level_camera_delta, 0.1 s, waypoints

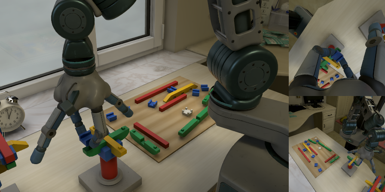R -121 378 469, 0 100 -1, -68 0 73, 25, tips 0 -21 157, 116 0 145, 0 23 158, -116 0 145. Base. Camera 568, 0 51 86, 100 -1 0

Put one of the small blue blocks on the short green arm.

R500506500500502500486t500502499i501500499m500496498r499500499 B500500500
